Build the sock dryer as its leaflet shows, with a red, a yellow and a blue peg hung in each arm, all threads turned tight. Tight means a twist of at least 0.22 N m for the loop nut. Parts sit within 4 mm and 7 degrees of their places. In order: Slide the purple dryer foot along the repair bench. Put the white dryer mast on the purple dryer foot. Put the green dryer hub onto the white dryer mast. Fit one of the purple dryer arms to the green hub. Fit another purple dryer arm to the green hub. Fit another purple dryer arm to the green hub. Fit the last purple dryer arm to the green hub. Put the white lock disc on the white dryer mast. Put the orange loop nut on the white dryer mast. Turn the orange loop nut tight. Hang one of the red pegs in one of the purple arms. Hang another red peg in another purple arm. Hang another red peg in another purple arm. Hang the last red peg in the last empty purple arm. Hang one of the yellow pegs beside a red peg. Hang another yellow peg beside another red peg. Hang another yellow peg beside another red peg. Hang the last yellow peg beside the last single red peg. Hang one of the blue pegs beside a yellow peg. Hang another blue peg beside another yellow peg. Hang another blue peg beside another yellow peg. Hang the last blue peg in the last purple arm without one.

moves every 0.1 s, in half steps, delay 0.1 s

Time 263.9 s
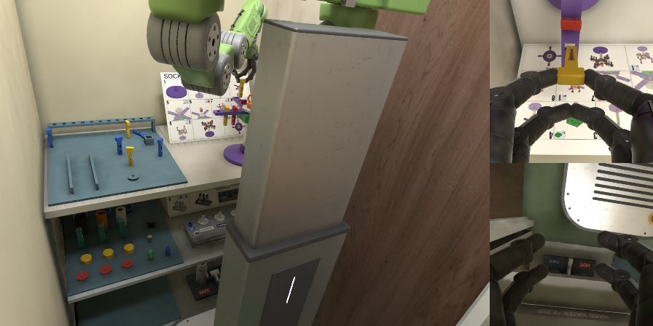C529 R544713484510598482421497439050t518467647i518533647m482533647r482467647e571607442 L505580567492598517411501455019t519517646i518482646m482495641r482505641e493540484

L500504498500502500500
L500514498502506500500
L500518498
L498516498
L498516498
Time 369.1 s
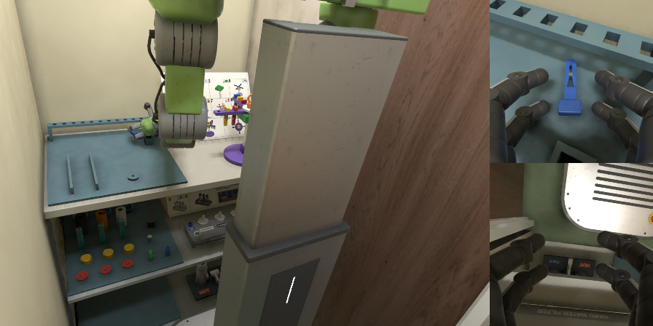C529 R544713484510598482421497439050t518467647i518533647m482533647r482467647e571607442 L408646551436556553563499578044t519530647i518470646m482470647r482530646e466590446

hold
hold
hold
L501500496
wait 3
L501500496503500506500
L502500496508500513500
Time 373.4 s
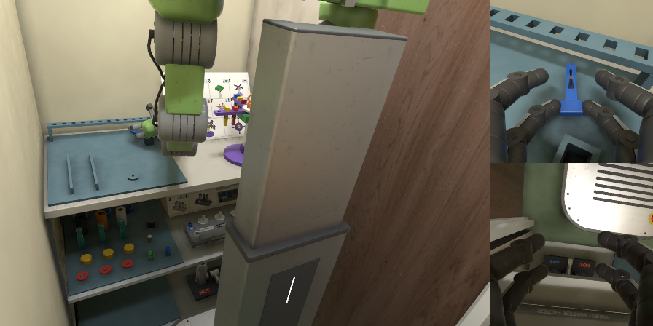C529 R544713484510598482421497439050t518467647i518533647m482533647r482467647e570607442 L409641547431546556563499577044t519530647i518470646m482482649r482519649e468594438

L513448459
L516440456500498500500
L525424461495492493500
L538410471488484484500
L554394485482474471500
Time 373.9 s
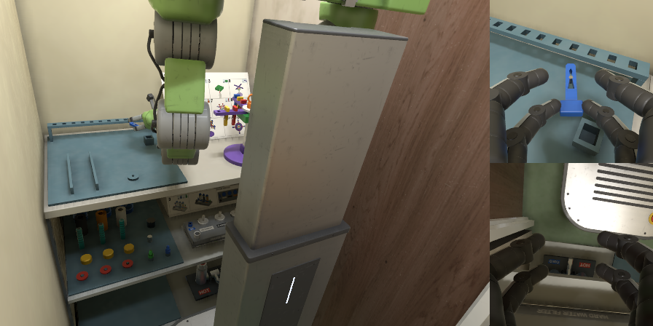C529 R544713484510598482421497439050t518467647i518533647m482533647r482467647e570607442 L414625537431550553561499579044t519530647i518470646m482482649r482519649e471590429

L572390491475466460500
L587390495473460446500
L598404492474454438500
L603420487478452433500
L603436481483450429500
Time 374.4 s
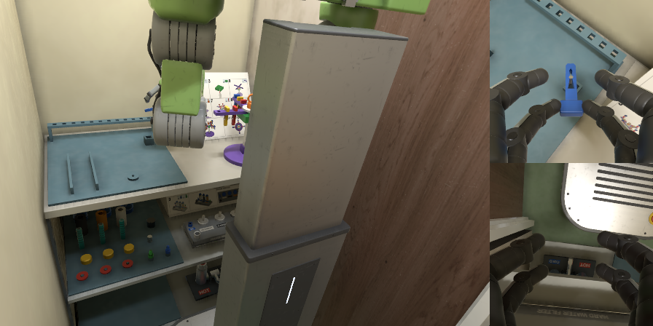C529 R544713484510598482421497439050t518467647i518533647m482533647r482467647e570607442 L432602534444580523535498594044t519530647i518470646m482482649r482519649e472573446

L602446477489450428500
L602448475495450427500
L598452472501452428500
L596454472507452428500
L592458474512454435500
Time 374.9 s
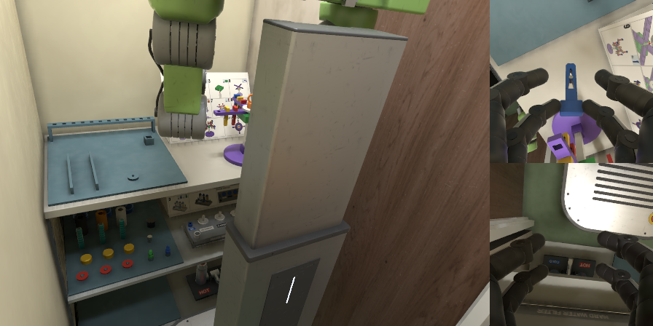C529 R544713484510598482421497439050t518467647i518533647m482533647r482467647e571607442 L463588527504600505486496599044t519530647i518470646m482482649r482519649e469556453

L584464477515460444500
L565478480514468455500
Re502500502 L546494484510478467500e497562477
L525508491505488480500e498540482
L511514495501494490500e500520488
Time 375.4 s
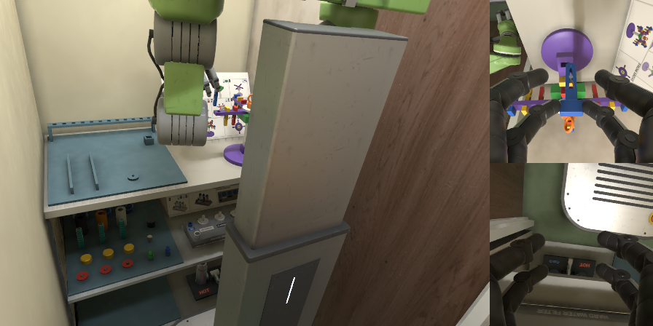C529 R544713484510598482421497439050t518467647i518533647m482533647r482467647e570607442 L481582523539589523457496590044t519530647i518470646m482482649r482519649e468569445

L504510497501498496500e499510494
hold
L500500498
hold
hold
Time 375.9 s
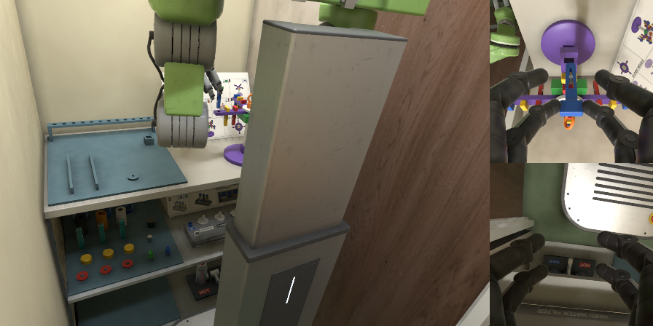C529 R544713484510598482421497439050t518467647i518533647m482533647r482467647e571608441 L482583523541588524456496590044t519530647i518470646m482482649r482519649e468570444

L506506499500498500500
L510512497500496502500
L508516497
L504516499
L502516498
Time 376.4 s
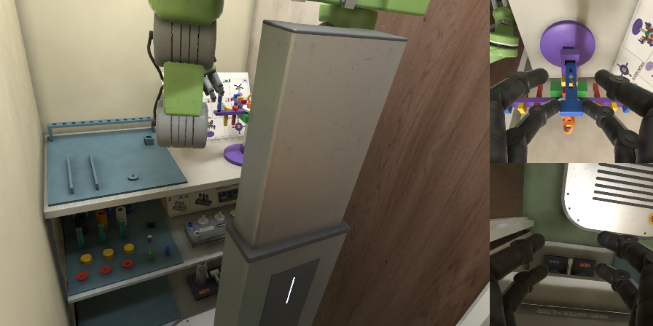C529 R544713484510598482421497439050t518467647i518533647m482533647r482467647e571608442 L483586523540589524454496589044t519530647i518470646m482482649r482519649e469573444

L500516498
L500510498
hold
hold
hold
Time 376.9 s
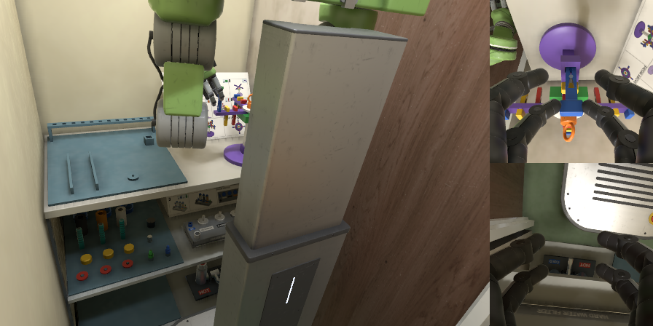C529 R544713484510598482421497439050t518467647i518533647m482533647r482467647e571608442 L484589523540589524454496589044t519530647i518470646m482482649r482519649e469574444

L499516496
L499534496
L500546498
L500548498
L500540498
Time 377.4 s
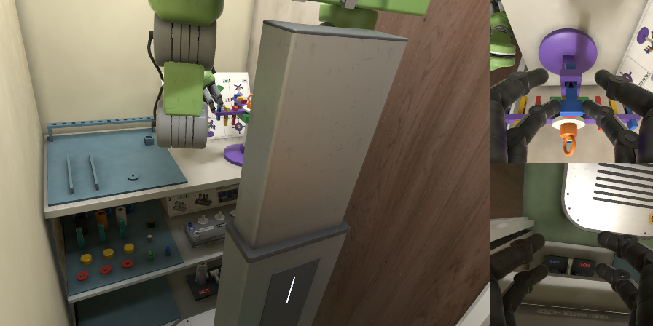C529 R544713484510598482421497439050t518467647i518533647m482533647r482467647e571608442 L483598523540589524454496589044t519530647i518470646m482482649r482519649e469580442

L500526498
L500510498
hold
L500500498
hold
Lm500509497r500491497
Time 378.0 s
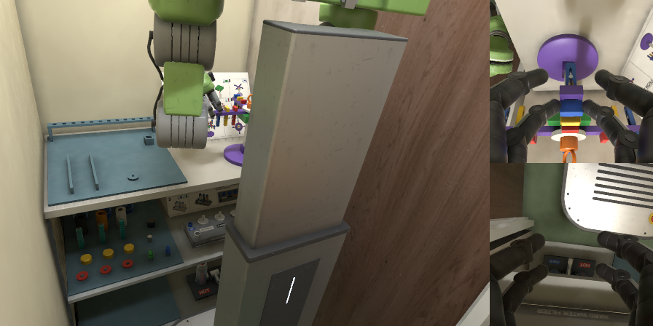C529 R544713484510598482421497439050t518467647i518533647m482533647r482467647e571608442 L483601523540589524454496589044t519530647i518470646m482482649r482520649e470582441

Lm500503499r500497499
Lm500499500r500501500
Lt500502500i500498500m500499500r500501500
Lt500503500i500497500m500498500r500502500
Lt500504500i500496500m500498500r500502500
Lt500506500i500494500m500494499r500506499
Lt500503500i500496500m500492498r500508498
Lt500500499i500499500m500489498r500510498
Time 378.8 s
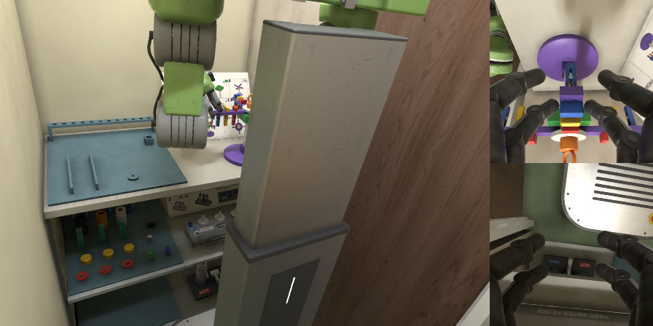C529 R544713484510598482421497439050t518467647i518533647m482533647r482467647e571608442 L483601523540589524454496589054t519535647i518465646m482477649r482524649e470582441

Lt500497500i500502500r500507498
L501496496t500496500i500504500m500495499r500503499
L497490496i500504500m500499499
L491482493t500498500
L479476491
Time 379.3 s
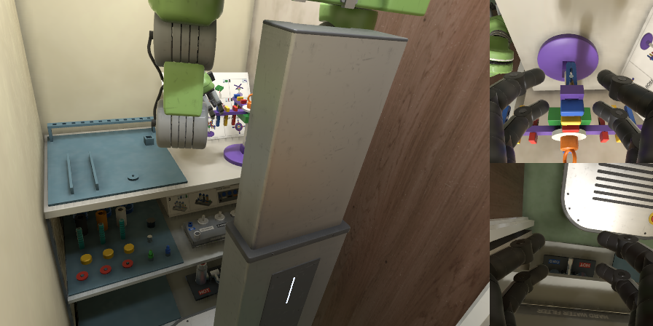C529 R544713484510598482421497439050t518467647i518533647m482533647r482467647e571608442 L483600523540589524454496589048t519532647i518468646m482469647r482531647e469581441

L465476491
L445476487
L428476481
L415480475
L413486475
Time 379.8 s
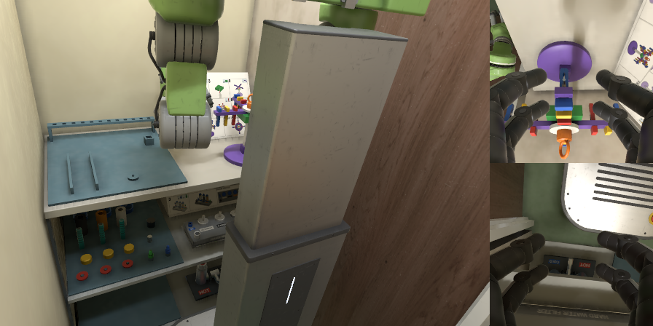C529 R544713484510598482421497439050t518467647i518533647m482533647r482467647e571608442 L469594520540588524454496589047t519531647i518468646m482469646r482531647e464575440

L418492477
L432496481
L453496488
L473498492
L489498494
